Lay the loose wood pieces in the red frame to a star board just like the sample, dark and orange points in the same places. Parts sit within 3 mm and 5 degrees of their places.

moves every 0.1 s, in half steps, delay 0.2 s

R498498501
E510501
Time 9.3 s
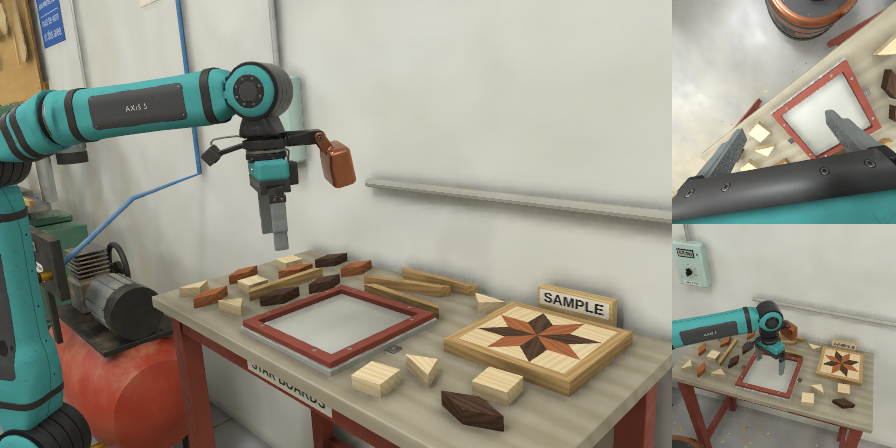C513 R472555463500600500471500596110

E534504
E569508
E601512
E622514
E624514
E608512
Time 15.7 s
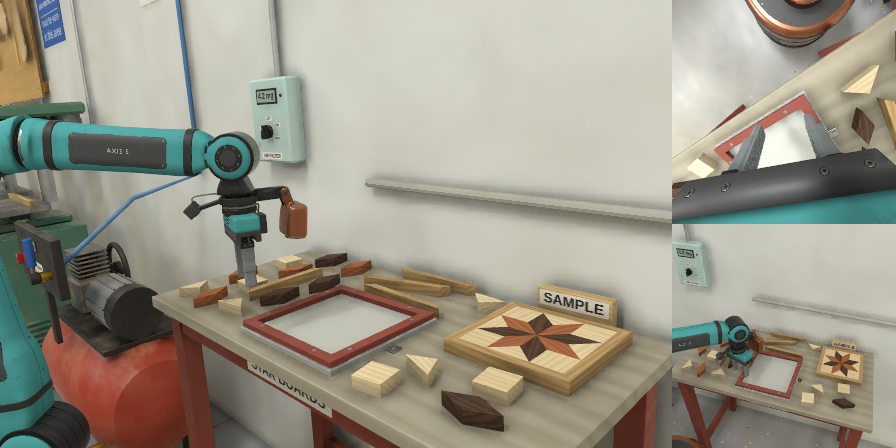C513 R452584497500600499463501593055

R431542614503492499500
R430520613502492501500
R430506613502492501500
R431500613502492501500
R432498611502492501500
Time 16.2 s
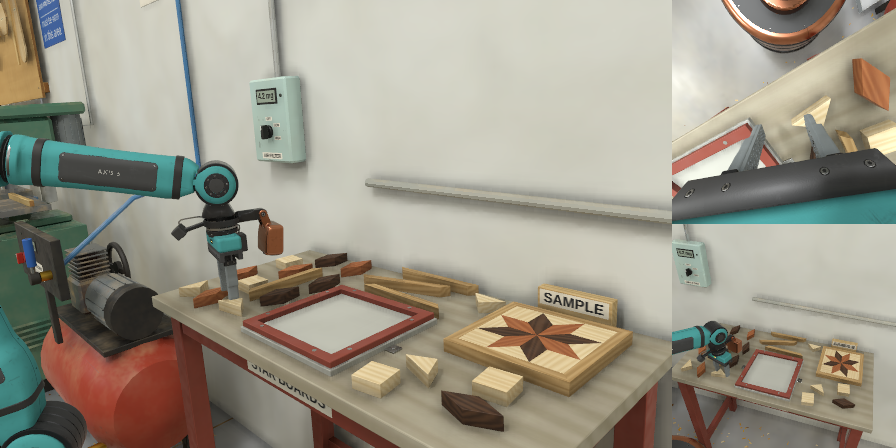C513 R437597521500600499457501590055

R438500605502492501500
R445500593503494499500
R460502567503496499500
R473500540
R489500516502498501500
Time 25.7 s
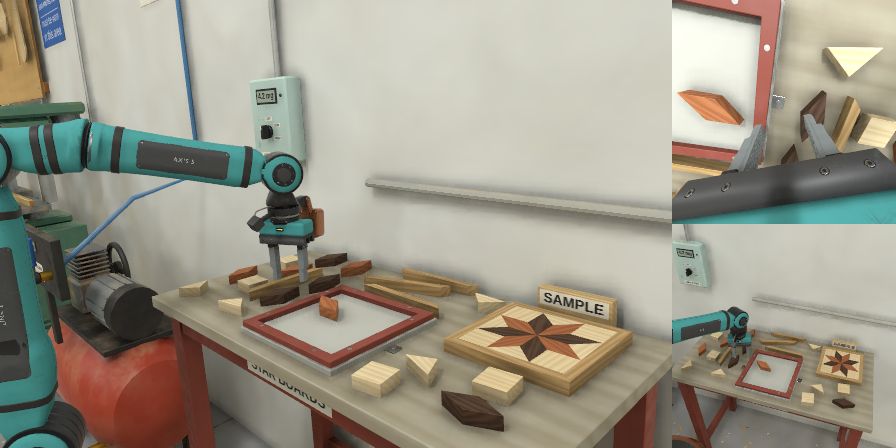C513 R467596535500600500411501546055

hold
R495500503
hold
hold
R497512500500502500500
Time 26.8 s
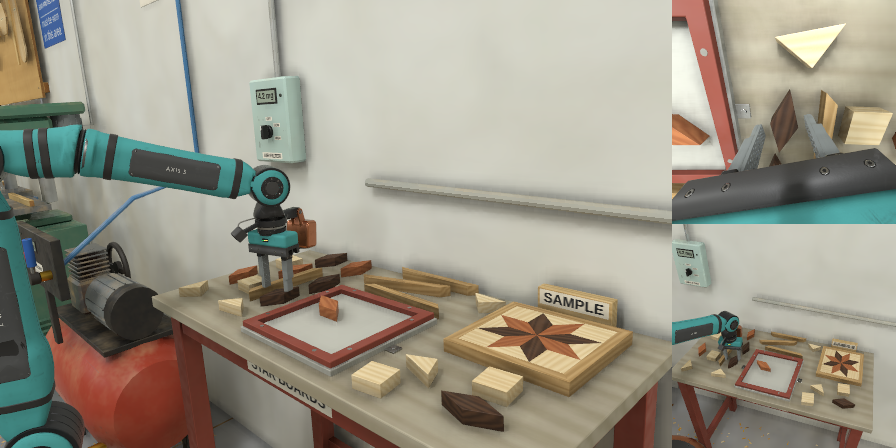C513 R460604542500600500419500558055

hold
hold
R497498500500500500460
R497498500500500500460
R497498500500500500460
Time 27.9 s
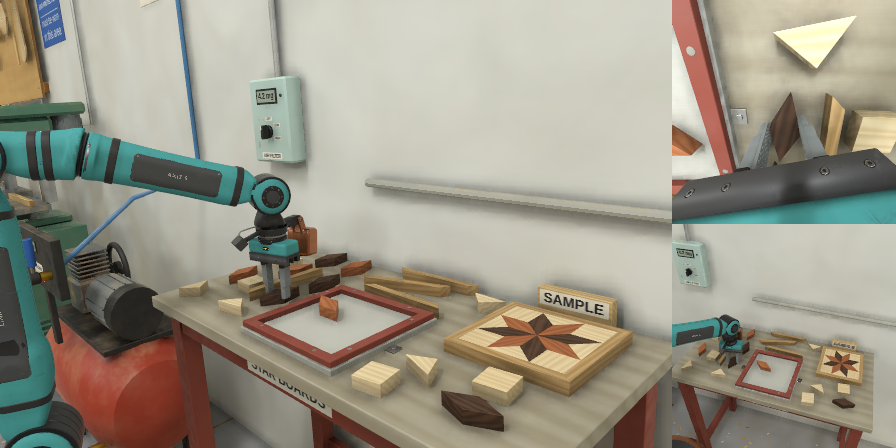C513 R460608542500600500419500559037

hold
R497490500
R497480500
R499456498
R503438493500504500500
R511430475500518500500
R523438453500538500500
R540458424500560500500
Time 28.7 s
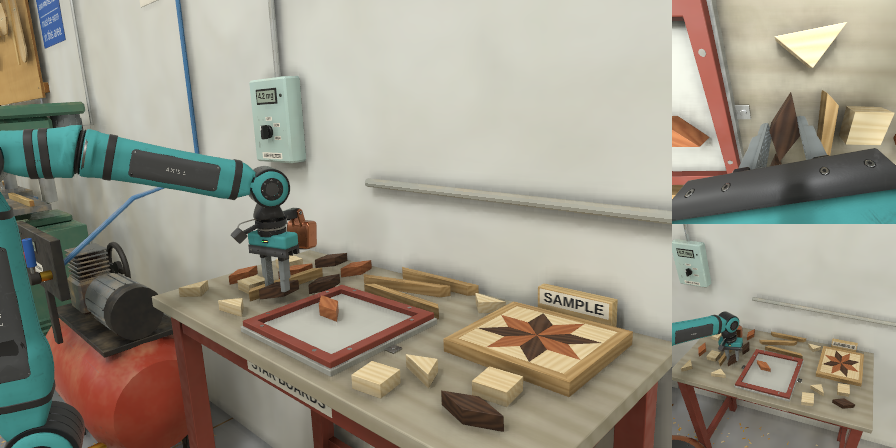C513 R461602542500600500419500559037

R553476400500578500500
R562492385497590500500
R562498382497592500500
R560506389497588501500
R552512400498578499500
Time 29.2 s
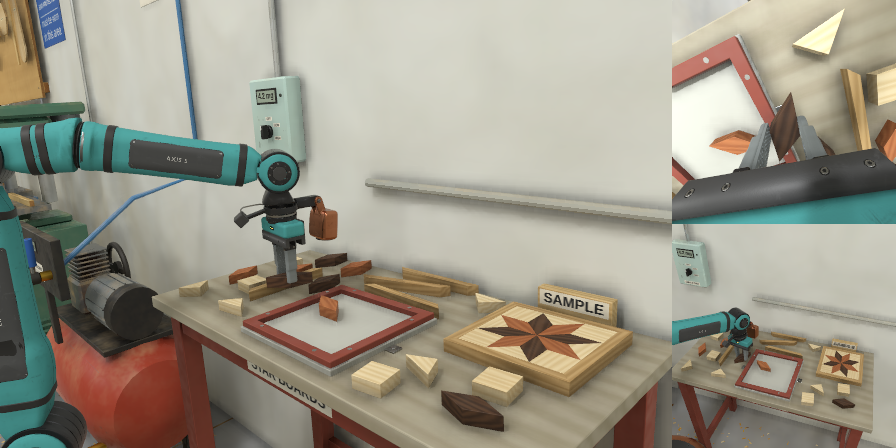C513 R469594526500600501452499588037

R539514427498558500500
R523510454498536498500
R508504480498516498500
hold
hold
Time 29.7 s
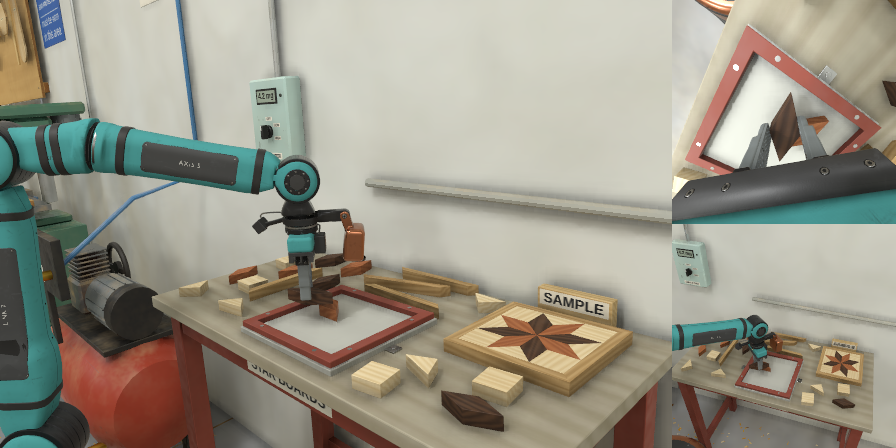C513 R480596507500600501504499600037

hold
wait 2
R498512500
R498524500
R498536500
R498536500
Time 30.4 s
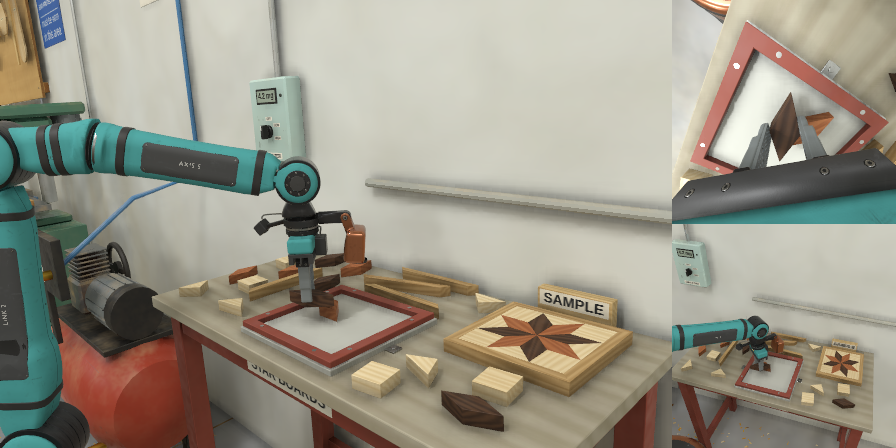C513 R480596506500600500506500600037

R500528502
R500520502
R502510504
hold
R500500502
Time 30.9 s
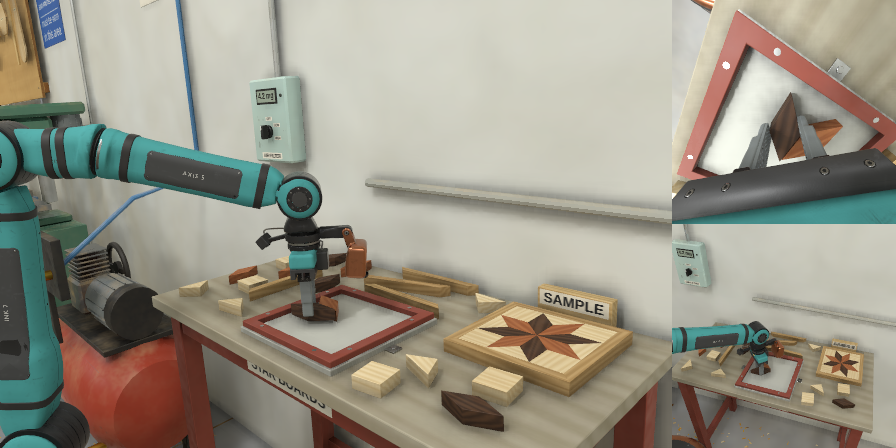C513 R480604506500600500506500600037

hold
hold
R498498500500500500511
hold
hold
hold
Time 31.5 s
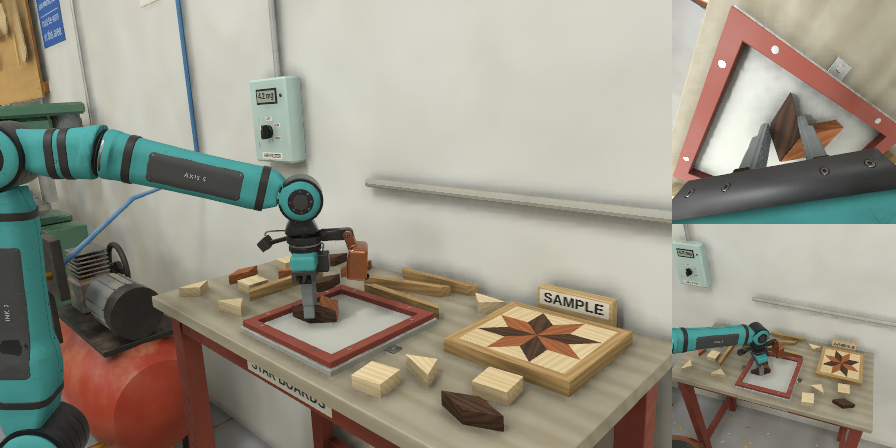C513 R481605506500600500506500600039

R498492502
R498484502
R501468512500498500500
R502450528500494500500
R506444560500488500500
R509452594500480500500
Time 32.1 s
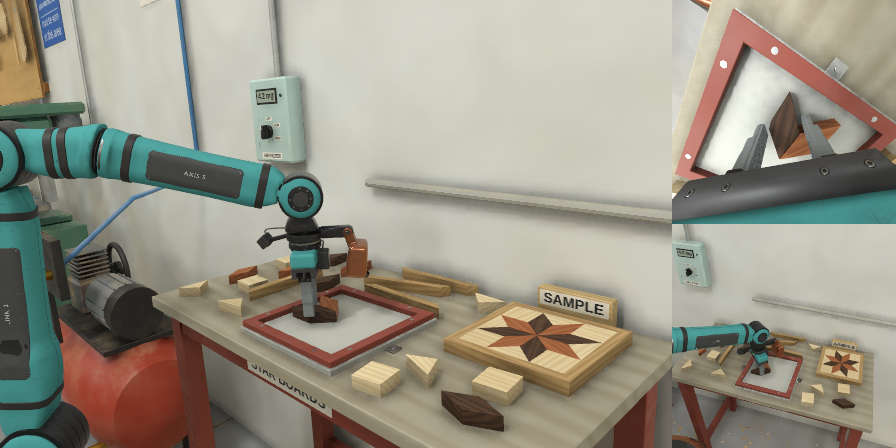C513 R481603507500600500506500600048

R512470622500474500507
R514486636500470500500
R516496641500468500500
R516500642500468500500
R515508639502468500500
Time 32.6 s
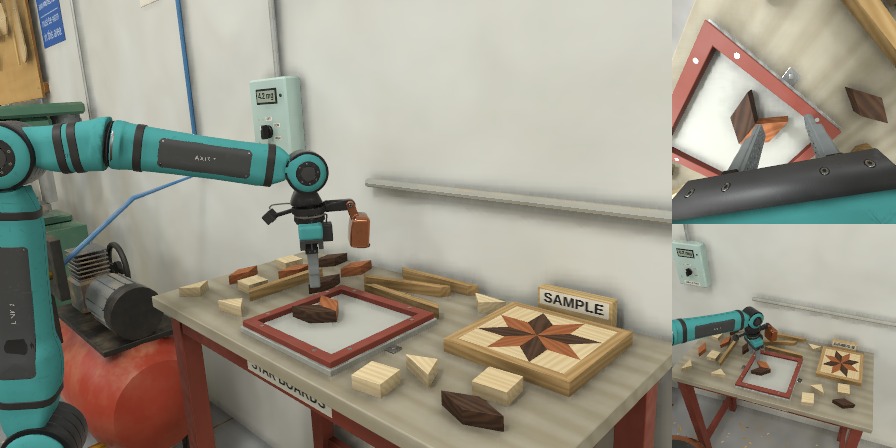C513 R483594526500600500491500600055

R514516631502470500500
R510522605502476500500
R506520573502484501500
R502512539
hold
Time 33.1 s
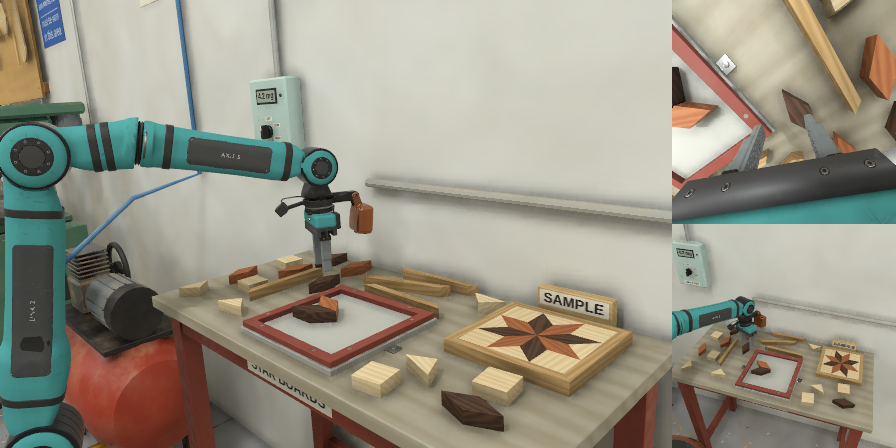C513 R487597555500600499468501595055

hold
hold
R498512499
R498526499
R498542499
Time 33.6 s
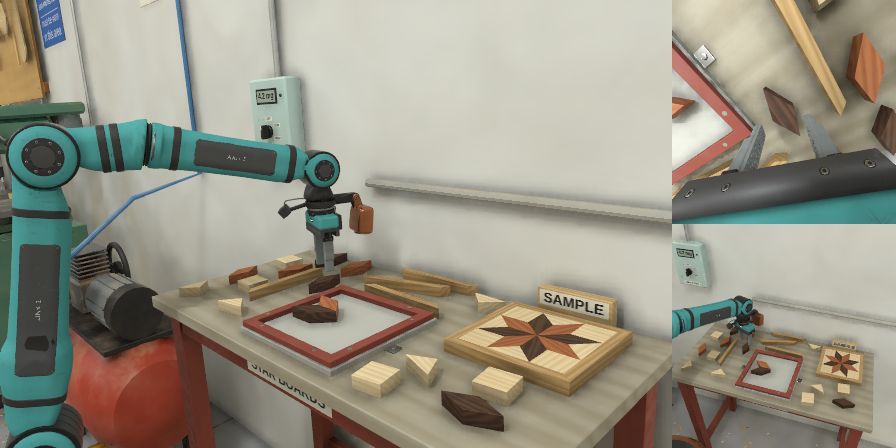C513 R487598560500600500465500594055

R499544497
R499536497
R498524499
R498512499
hold
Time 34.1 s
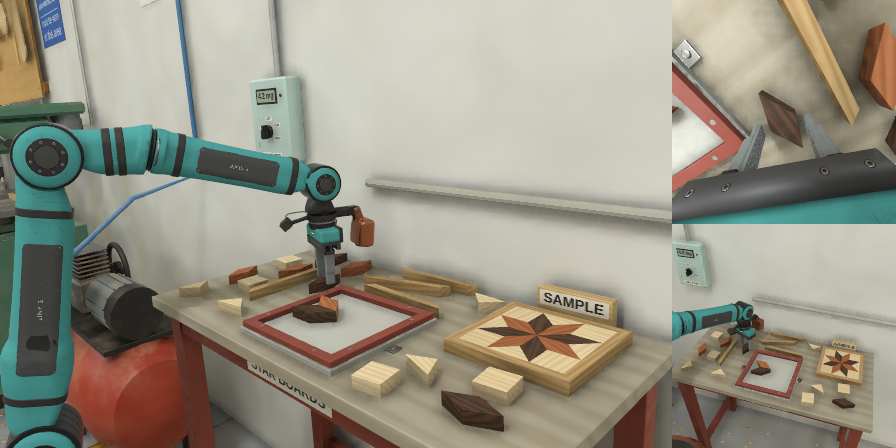C513 R487607560500600500466500594055

hold
R498496499500498500460
R498496499500498500460
R498498499500500500460
hold
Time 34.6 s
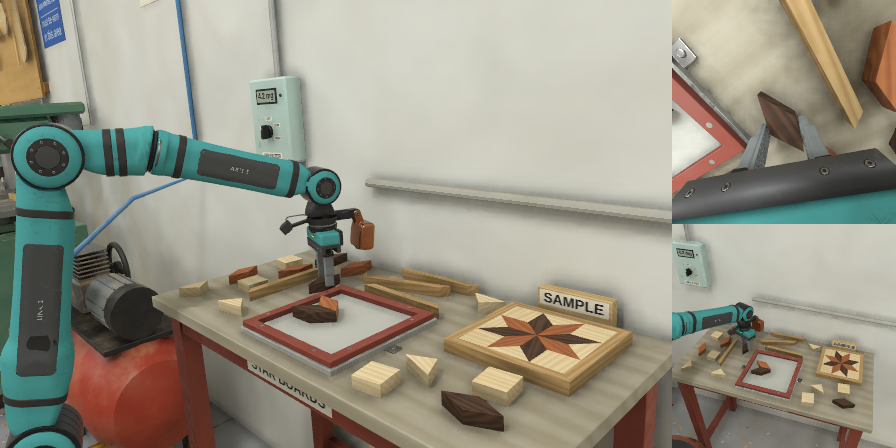C513 R487608560500600500465500594038

hold
hold
R500492500
R498482499
R499460497
R500440494501498498500
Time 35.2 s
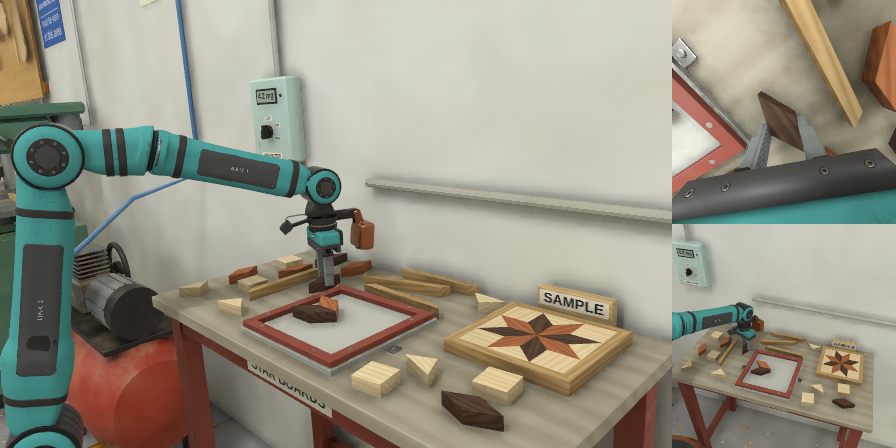C513 R487608560500600500465500594037

R504430478500494500500
R511432457500490500500
R520452426500484500500
R529472402500478500500
R531490381500474500500
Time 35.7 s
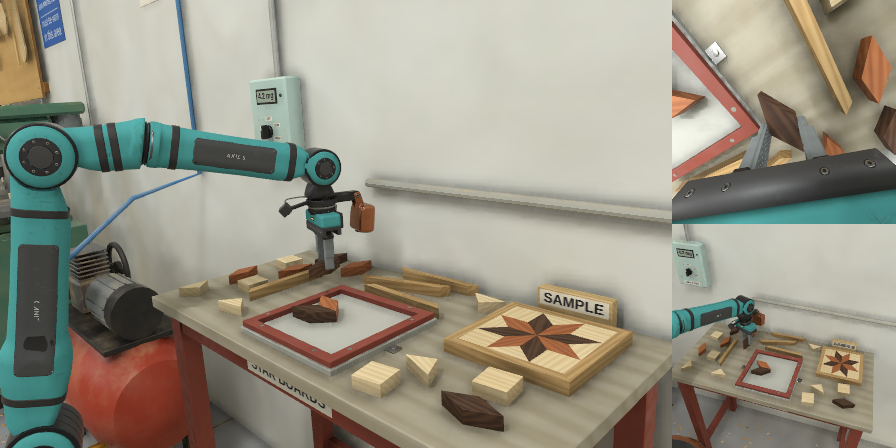C513 R489596556500600500462500592037

R535496375498472499500
R534498374498472499500
R534500377498472499500
R531508385498474499500
R528514397498478499500
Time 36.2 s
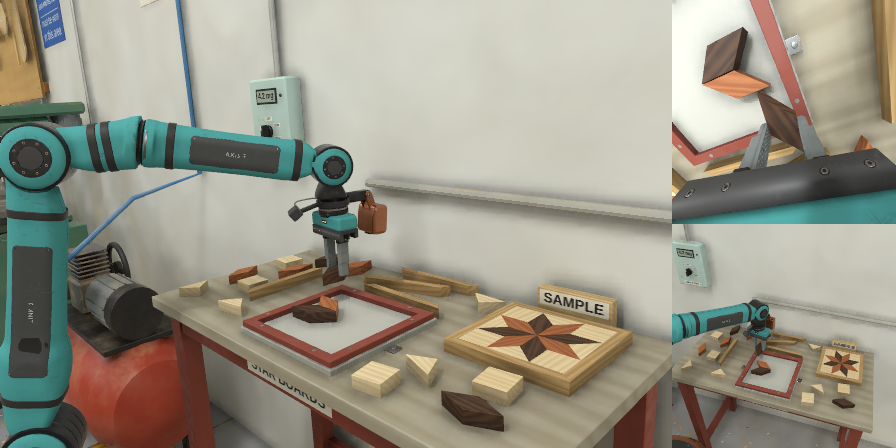C513 R496593531500600501444500583037

R518514426498484499500
R511510455
R503504481
R500500494500498500500
hold
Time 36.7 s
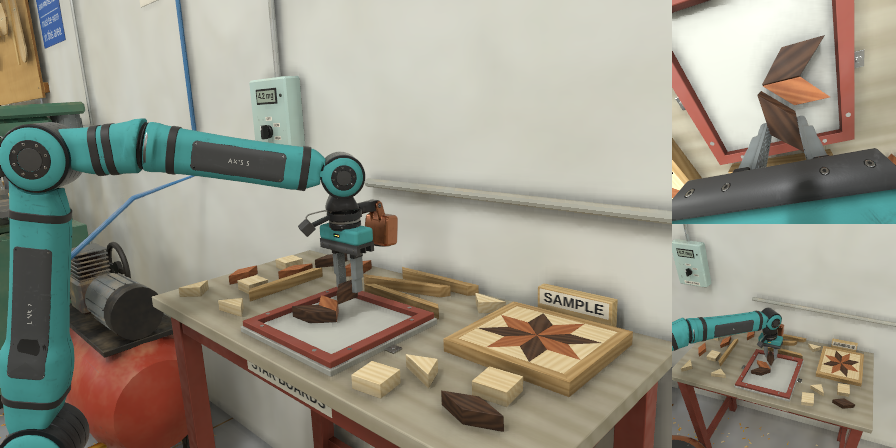C513 R501596513500600500434500575037

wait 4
R499498501
R497498503
hold
hold
hold
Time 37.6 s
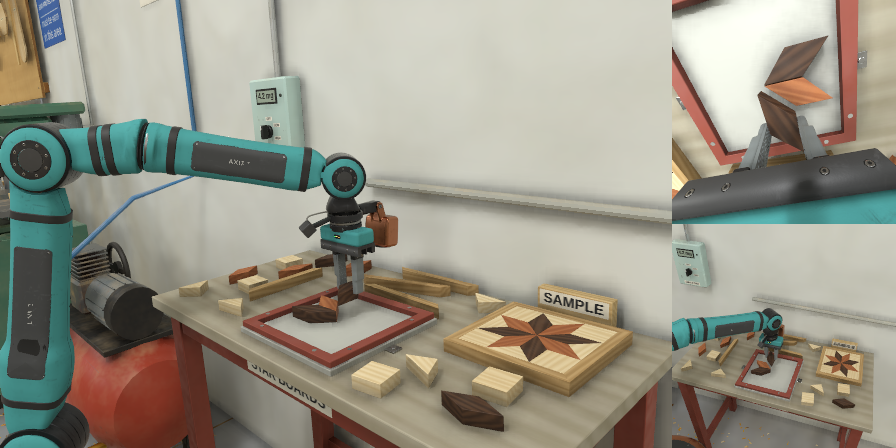C513 R501597513500600501433500575037

R497510500
R497522500
R497534500
R499534501
R497528500
R496520502
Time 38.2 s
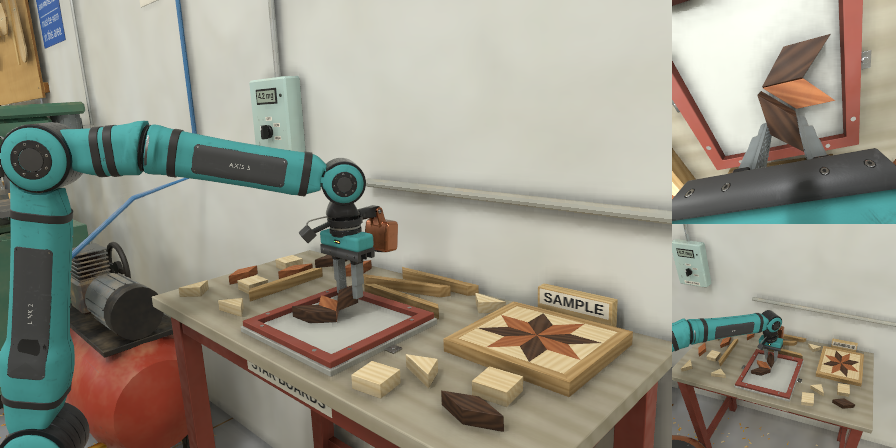C513 R501600513500600501433500575037

R494510500
R494504500
R494500500
hold
hold
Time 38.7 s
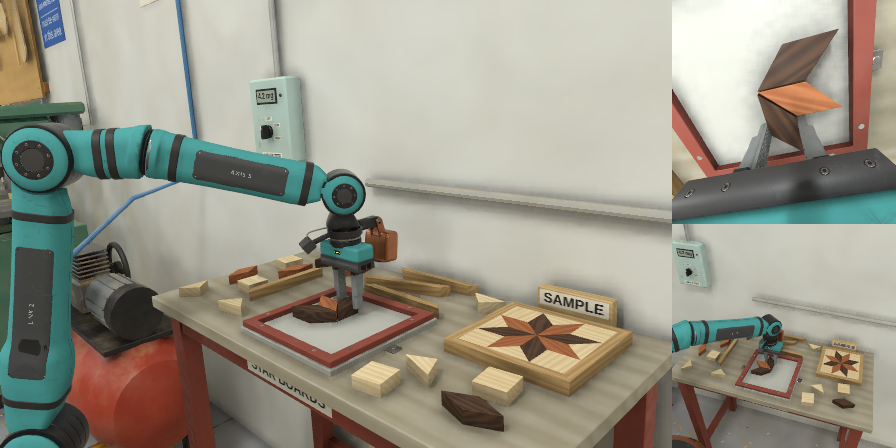C513 R501605513500600500433500575037

hold
R497496500500500500511
hold
hold
hold
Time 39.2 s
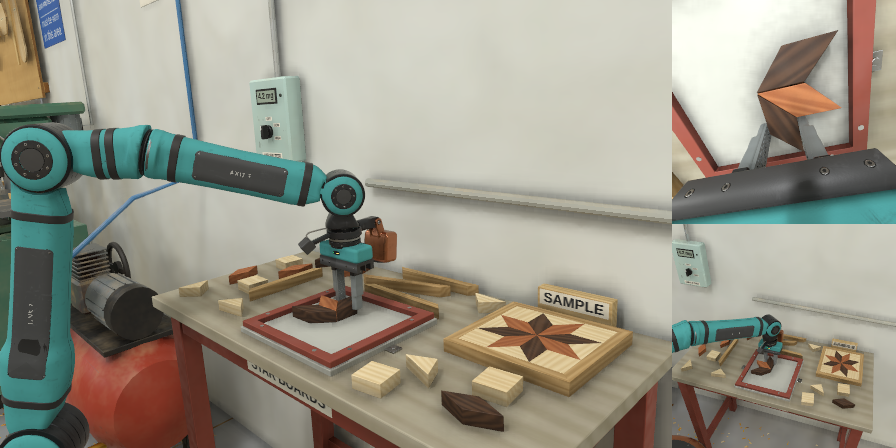C513 R500605513500600501433500575048

hold
R500492500
R497482503
R492462512
R485446526500498500500
R472444555499496499500
R461456583500492500500
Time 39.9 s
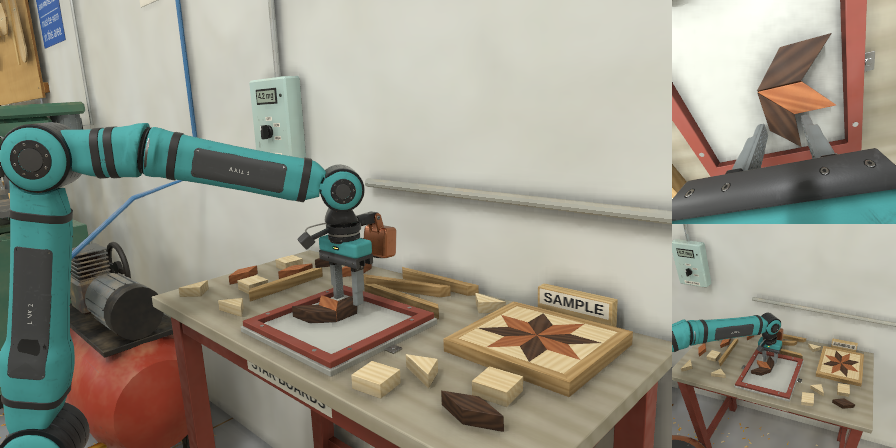C513 R500601514500600501433500575048

R451474604500492500500
R446488614500490500500
R443496617500490500500
R442498619500490500500
R443498618501492501500
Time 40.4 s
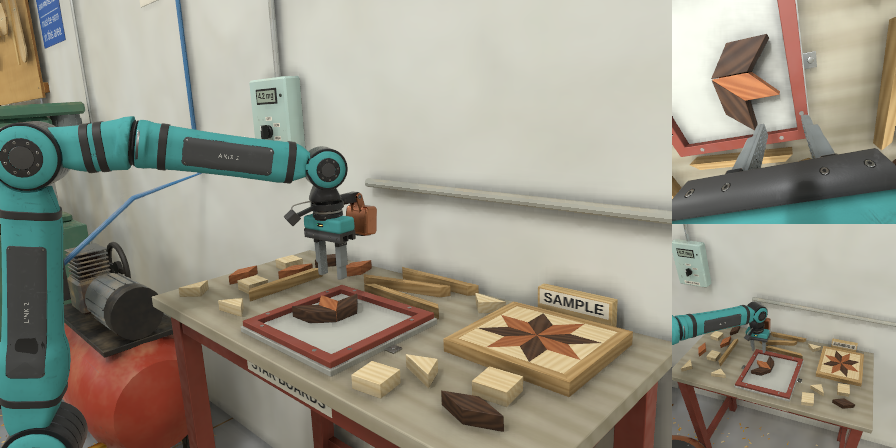C513 R491594533500600500429501571048

R442498619501490501500
R442498617501490501500
R442498618503490500500
R444500618503490500500
R444504616503490500500
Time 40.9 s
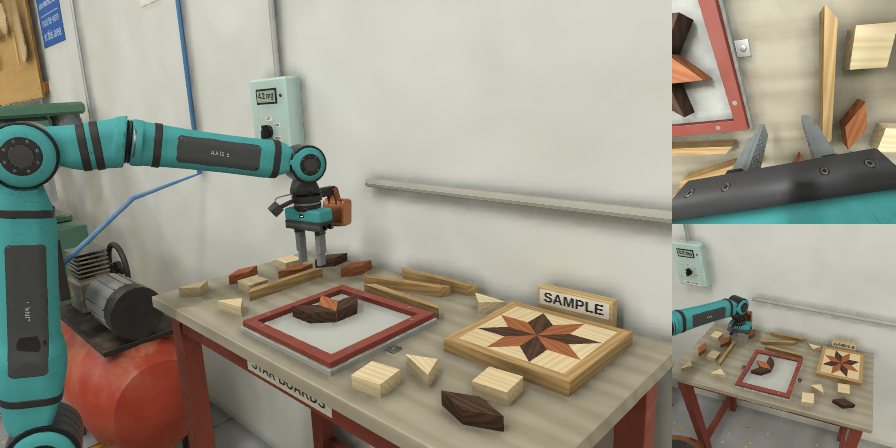C513 R479594559500600499424501565048

R447512609500492500500
R454520596500494500500
R466520570501494502500
R479514541
R490506517
